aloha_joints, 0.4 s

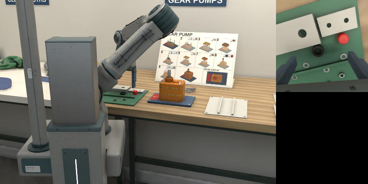R joints -94 -49 -87 126 -53 69 63, 410 -114 55, -1 0 -100, -47 -88 0, 96. Torso joints 447. Camera -1068 -212 492, 95 2 -31, 2 -100 -1
[-1.649, -0.847, -1.522, 2.204, -0.928, 1.204, 1.099, 0.87, 0.447]

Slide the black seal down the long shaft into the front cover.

[-1.693, -0.870, -1.551, 2.220, -0.966, 1.188, 1.097, 0.87, 0.447]
